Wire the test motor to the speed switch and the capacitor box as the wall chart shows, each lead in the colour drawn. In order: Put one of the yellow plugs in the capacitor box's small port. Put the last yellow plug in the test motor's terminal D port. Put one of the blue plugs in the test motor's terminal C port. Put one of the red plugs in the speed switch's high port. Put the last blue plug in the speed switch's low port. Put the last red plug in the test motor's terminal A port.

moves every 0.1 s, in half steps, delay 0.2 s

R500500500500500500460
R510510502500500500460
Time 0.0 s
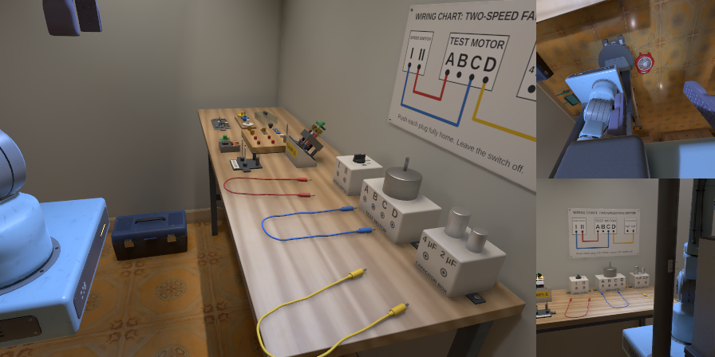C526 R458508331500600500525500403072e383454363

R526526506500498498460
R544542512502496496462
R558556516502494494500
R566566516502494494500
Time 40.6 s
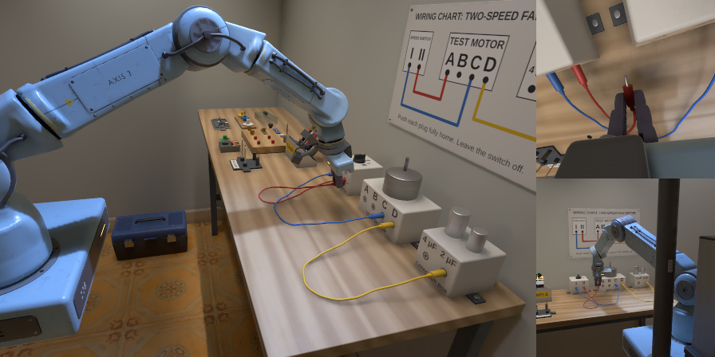C526 R550598439525597506520501402011e469514410

R514526488500498500500
R506514498
hold
hold
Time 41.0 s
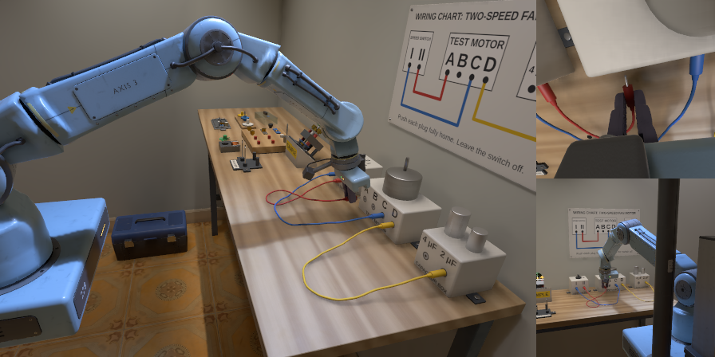C526 R554604433524597506525500403011e473518407

hold
R506500500
R512500502
R514500504
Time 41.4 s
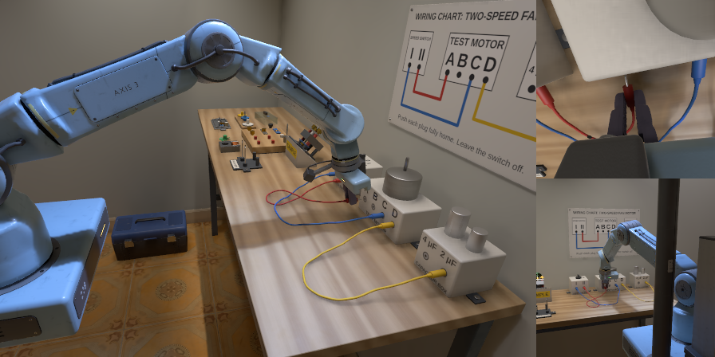C526 R555604433525597506525500403011e473519407

R516500504
R518502504
R520500506
R522500506
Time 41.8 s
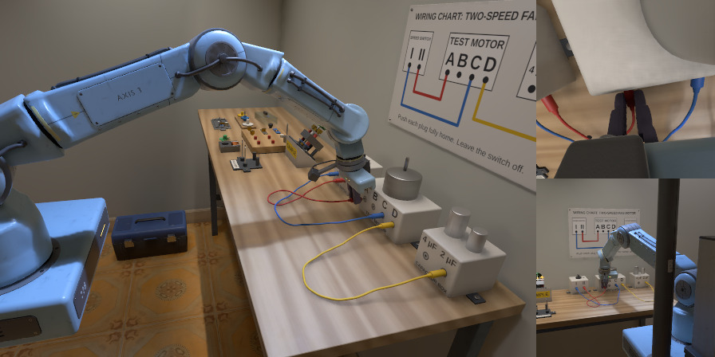C526 R558604434524597506525500403011e475523407

R524500506
hold
hold
R506500502502498496500
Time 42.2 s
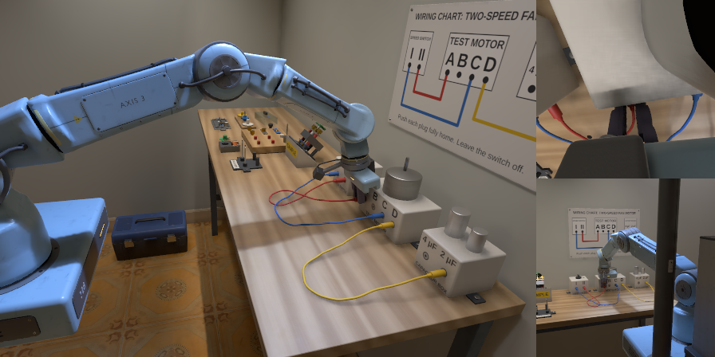C526 R560604434523597506524500403011e477527407

R498500500
hold
R498498500
hold
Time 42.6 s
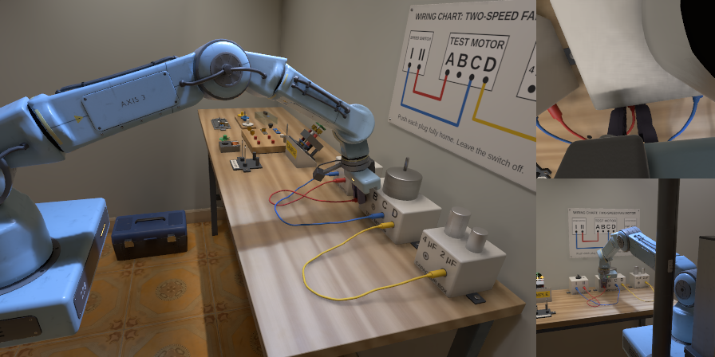C526 R560605434524597507525500403011e476525407

hold
R498498500500500500510
hold
hold
hold
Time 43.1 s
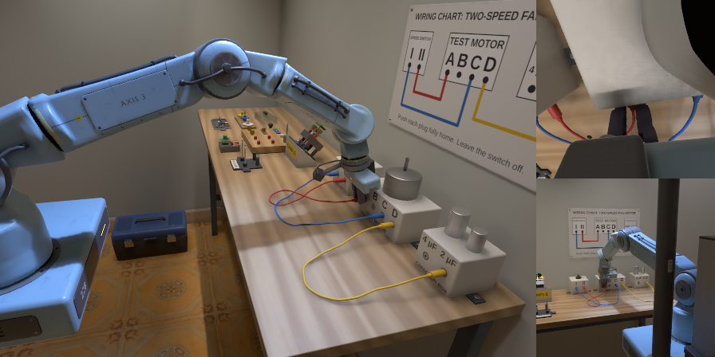C526 R560604434524597507525500403013e476525407

R498494500
R494480500
R488460500500500500540
R476442498500500500540
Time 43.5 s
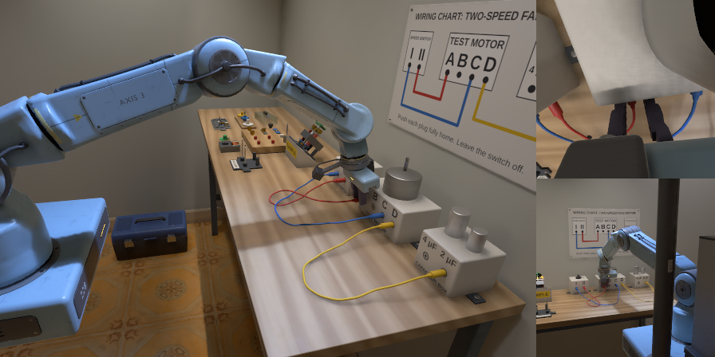C526 R559602434524597507525500403021e475523407

R458436492500500500540
R440438486500500500532
R432446484
R434454484
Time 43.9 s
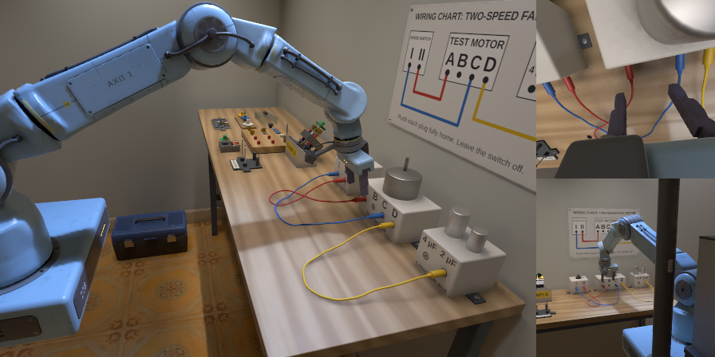C526 R550589433525597507525501403068e468507406

R444462484
R458472490
R476484494e476478504
Re488492506
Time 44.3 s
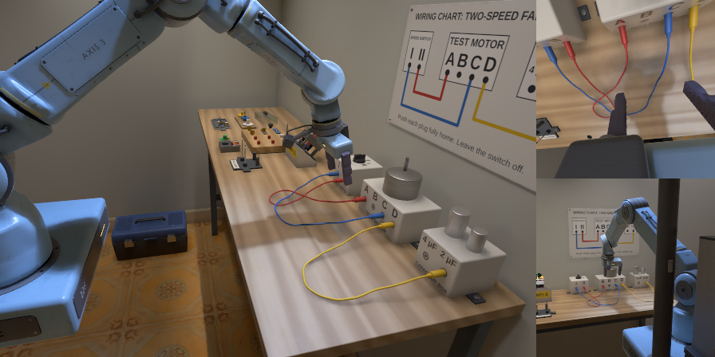C526 R538581430525597507525501403072e458493404

hold
hold
hold
hold
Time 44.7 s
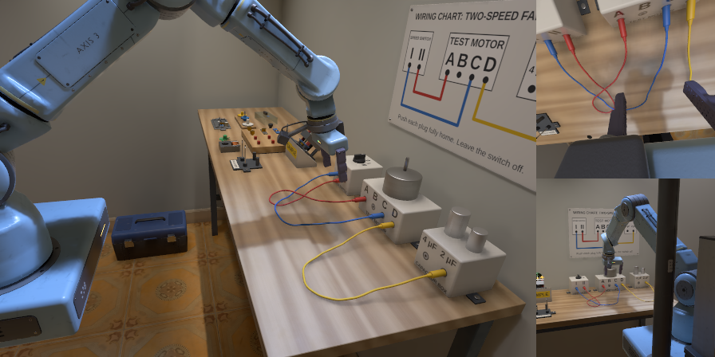C526 R537580429524597507525500403072e457492404

hold
hold
hold
hold
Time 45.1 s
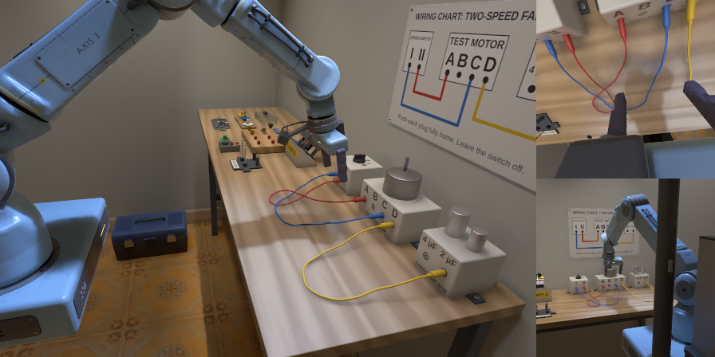C526 R537580429524597507525500403072e457492404

hold
hold
hold
hold
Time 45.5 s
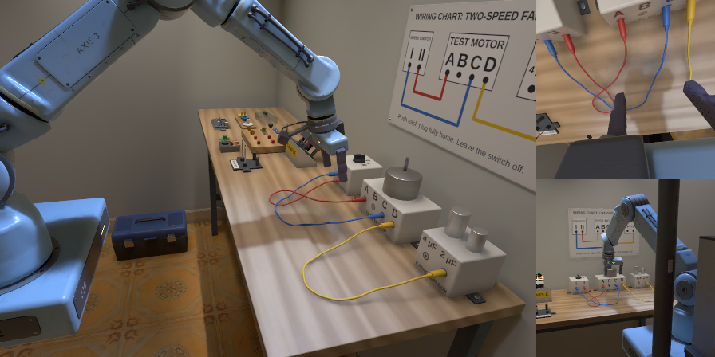C526 R537580429524597507525500403072e457492404

done
